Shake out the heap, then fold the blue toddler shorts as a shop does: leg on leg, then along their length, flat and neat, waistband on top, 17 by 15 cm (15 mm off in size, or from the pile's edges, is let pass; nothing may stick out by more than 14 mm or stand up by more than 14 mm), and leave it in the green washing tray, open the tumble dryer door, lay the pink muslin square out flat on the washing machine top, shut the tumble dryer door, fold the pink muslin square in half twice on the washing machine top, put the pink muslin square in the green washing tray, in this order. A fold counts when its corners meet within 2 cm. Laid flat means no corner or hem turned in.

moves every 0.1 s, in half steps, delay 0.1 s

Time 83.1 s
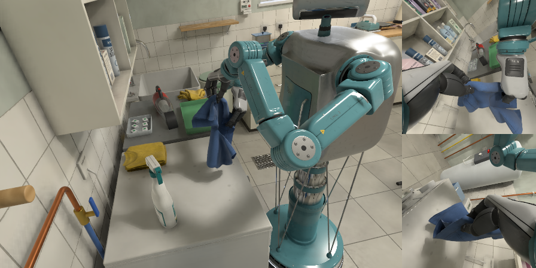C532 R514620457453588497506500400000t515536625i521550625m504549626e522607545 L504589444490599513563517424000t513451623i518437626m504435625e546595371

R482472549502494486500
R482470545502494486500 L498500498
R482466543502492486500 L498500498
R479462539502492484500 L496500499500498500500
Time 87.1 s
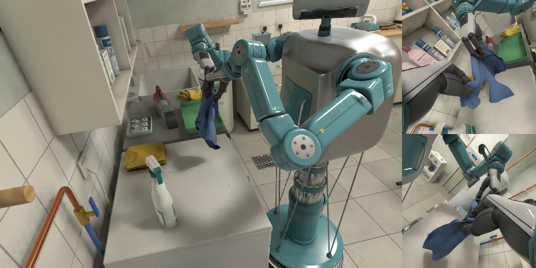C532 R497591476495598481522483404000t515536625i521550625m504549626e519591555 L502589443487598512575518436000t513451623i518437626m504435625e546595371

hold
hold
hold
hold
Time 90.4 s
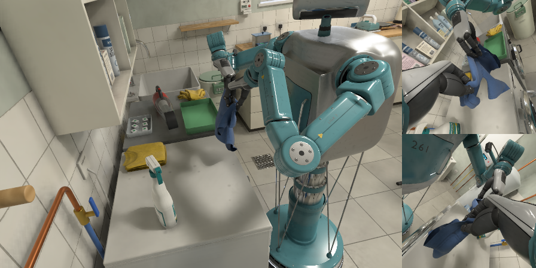C532 R518605484493599489526491404000t515536625i521550626m504549626e528599568 L523605451493600506571509430000t513451623i518437626m504435625e548602373

R530562514506498501500 L532562514495502495500
R526564513506498501500 L526566513495500495500
R524566511506498503500 L523568509495500495500
R521568509506498503500 L521568507495500497500
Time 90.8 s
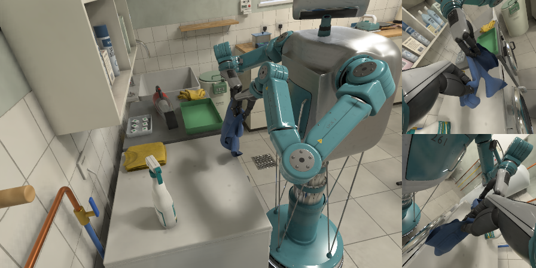C532 R523618487492599493528495404000t515536625i521550625m504549626e534604573 L529618454497600503571504429000t513451623i518437626m504435625e552610374

R517570510506498501500 L517568508495500497500
R511570507505498503500 L511570505495500495500
R505570503505498503500 L502570502495500495500
R490566499501498506500 L488568498
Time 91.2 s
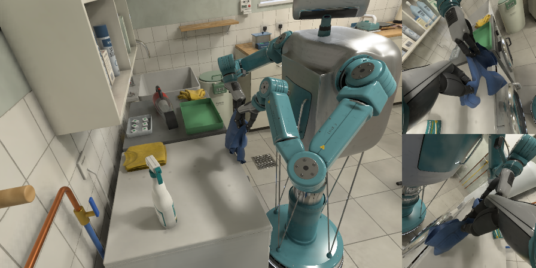C532 R525632488491600496530499405000t515536625i521550625m504549626e540609575 L531632455500600500571500429000t513451623i518437626m504435624e558617373

R475562497499500508500 L475564493498496500500
R463556495497500510500 L460556491
R453550494497500510500 L452550488500496500500
R447544493497502510500 L446546489500496500500
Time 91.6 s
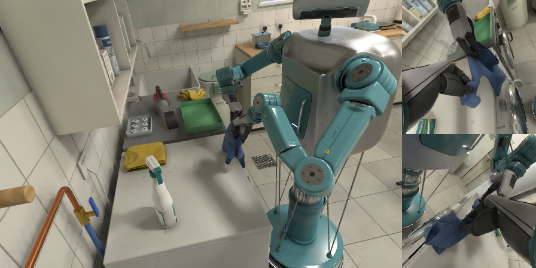C532 R518644487485599495531500405000t515536625i521550625m504549626e542613574 L524643454500600500572500431000t513451623i518437626m504435624e562620372

R444542491497502508500 L442544488
R444538491497500510500 L442540488498496502500
R442536492497500510500 L442536488499496504500
R440532490497502510500 L440534488499496506500
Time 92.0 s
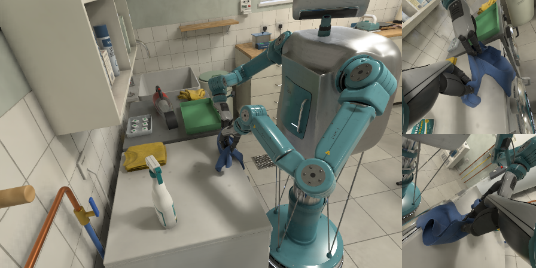C532 R506652485480598493531500405000t515536625i521550625m504549626e541616570 L512651452499600499574501433000t513451623i518437626m504435625e562620373

R438530490497502510500 L438532486499496508500
R436526489498500512500 L437528484499494508500
R436524489498500512500 L435524485499494510500
R434522489497502510500 L435522485499496510500
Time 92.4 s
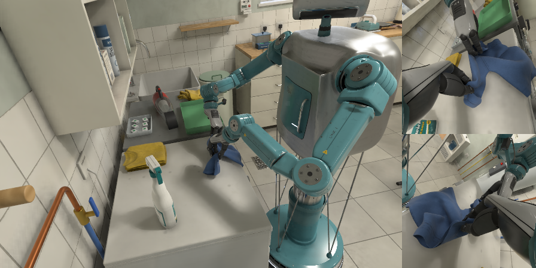C532 R493657482473596491530500405000t515536625i521550625m504549626e538617564 L499657449493600499577505436000t513451623i518437626m504435625e561621375

R434522491497502510500 L435522485499496508500
R434520489497500510500 L433522485497496508500
R436520489498500512500 L433520485497496508500
R434518489496502513500 L435520485497496508500
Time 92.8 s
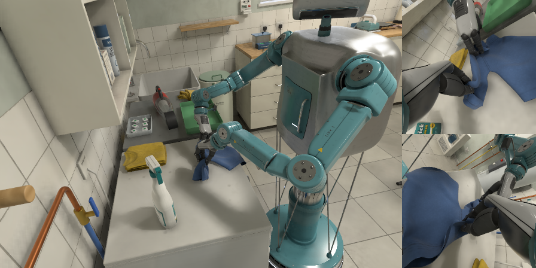C532 R479662480467594489531500405000t515536625i521550625m504549626e534618557 L485661447488599498578508438000t513451623i518437626m504435625e558620379

R434518489496502513500 L433518485497496508500
R434516489498500512500 L433518485495496509500
R434516489498500512500 L435518485495496509500
R440514490497502510500 L439514484497496508500
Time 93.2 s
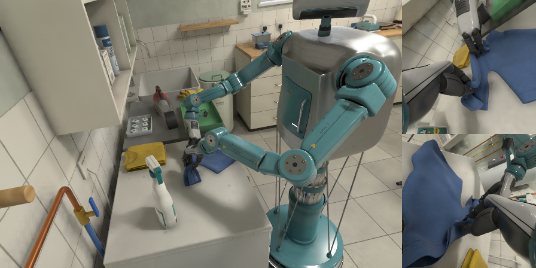C532 R465665477460591487531500405000t515536625i521550625m504549626e530618548 L471665444482598495579511439000t513451623i518437626m504435625e553619384

R448510491497502510500 L447512485497496506500
R461506493 L460508489497496505500
R471504496499500506500 L473506492499498504500
R484502498 L485504494
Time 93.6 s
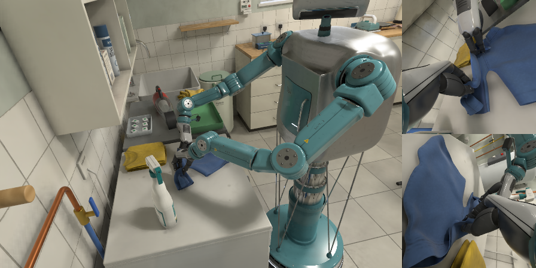C532 R457667475456589485530499405000t515536625i521550625m504549626e527616541 L462666442479598494579513441000t512451623i518437626m504435625e550617389

hold
R498500502
hold
L499502496
hold
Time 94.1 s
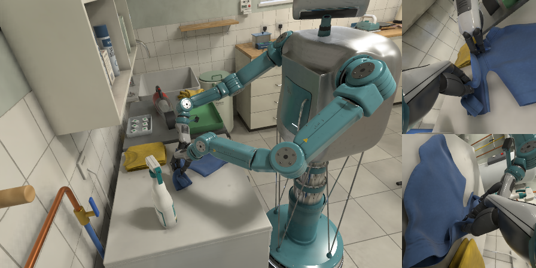C532 R456667475455588485530499405000t515536625i521550626m504549626e527616541 L462666442478597494579514441000t512451623i518437626m504435625e549617389

Rt504533484i497478489m501489493 Lt506474486i501524490m500508497
Rt502518492i499494497m500501497 Lt504491495i502512496m500501499
Rt501492499i500517502m500516500 Lt503518501i503494499m500492500
Rt500477500i500527500m500525500 Lt504531502i503484500m500486501
Rt501473500i500526499m500523499 L500502498t503532501i502481500m500486501
Rt500480500i500518498m500518498 Lt500524500m500492501
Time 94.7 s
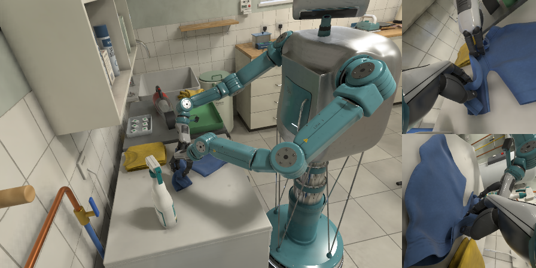C532 R456667475455588485530500405037t515521625i521573626m504572626e527616541 L462667442479597494579514441037t516476625i520425626m504423625e550617389

Rt500493500i500507499m500509499 Lt500511499i501496500
Rm500503500 Lt499503500
Rt500501500
hold
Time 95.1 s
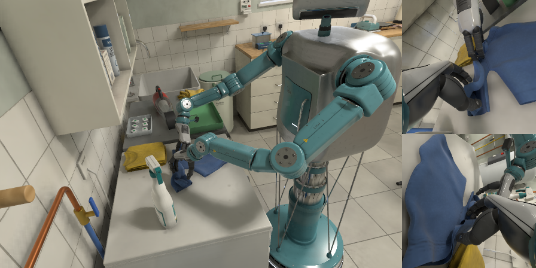C532 R456667475455588485530500405050t515514624i521580625m504580625e527616541 L462667442478597494579514441050t515486625i521421626m504420626e549617389

Rt500501500
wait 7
R500496500 L500496500
R500484500502504498500 L500486500500498498500
R502470502501506496500 L502470500501496496500
R506454503501508494500 L504454499503496494500e488478487
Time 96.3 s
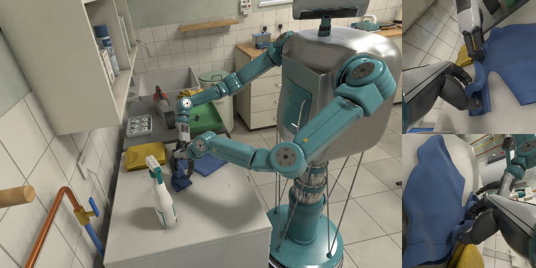C532 R456664475456589487528500404050t515514624i521580625m504580625e527615542 L462664442480598494580513442050t515486625i521421626m504420626e549616388

R513440506503510492500 L508442501505494491500
R522428511505512489500 L516432502505494489500
R524428515504512485500 L523430503504492487500
R521442517502516482500 L527440504505486489500
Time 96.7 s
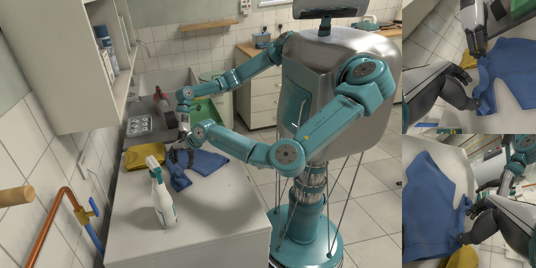C532 R460650478462592493520501402050t515514624i521580625m504580625e525611548 L465650442487599496584509446050t515486625i521421626m504420626e547611385

R517456520501520480500 L533456508503480492500
R518462526501520480500 L548464510503480494500
R519464534499520480500 L562466514503480494500
R520466540499520480500 L573468516501480494500
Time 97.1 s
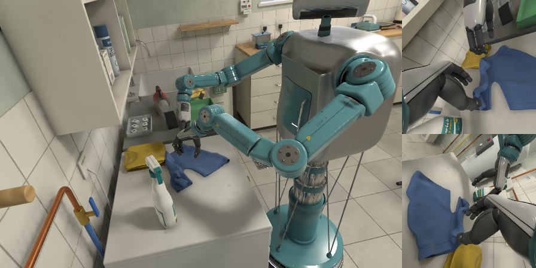C532 R465641483475597498506499400050t515514624i521580625m504580625e525608553 L475642444492600497591506459050t515486625i521421626m504420626e548612383

R520468544499518480500 L577470518501482494500
R518472544500516482500 L577472520501484494500
R518474544500514484500 L579474520503484494500e504506499
R520474544502514484500 L579474520501484494500
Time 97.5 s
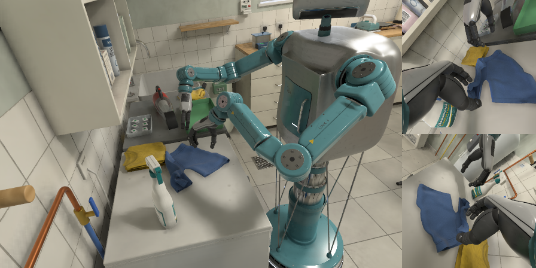C532 R469635492487599500493499400050t515514624i521580625m504580625e527606560 L491635448496600499596503471050t515486625i521421626m504420626e550614382

R520476542502514484500 L579478518501486494500
R515478538500512488500 L571480519501488494500
R512484533499510490500 L560484514501490496500
R510488527501508492500 L546488512499492496500
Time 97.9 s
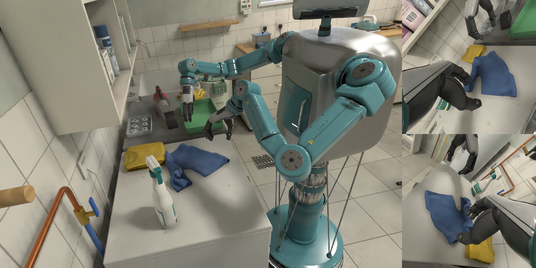C532 R473631501496600501484500401050t515514624i521580625m504580625e529604566 L506631451499600500598501480050t515486625i521421626m504420626e551616384

R508492517501506494500 L531492508
L515496504500498498500
R500500502500500498500
R500500500
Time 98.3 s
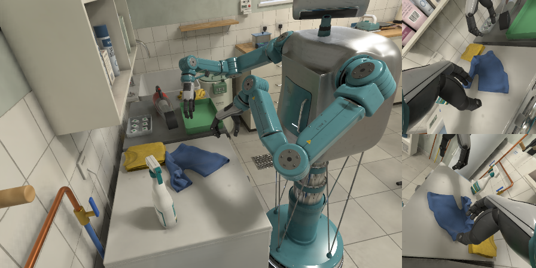C532 R474630503499600501482501402050t515514624i521580625m504580625e530603567 L511630452500600500598500483050t515486625i521421626m504420626e550616386

hold
Rt500501500i500499500m500499500 Lt500498500i500501500m500502500
R496506499t500502500m500500501 L499506504t500497500i500502500m500501500
R488514498500502500500t500508499i500495500m500498500 L499514510t500499500i500501500
R479526497t500502500i500497500m500497500 L498528518t500496500i500502500m500502500
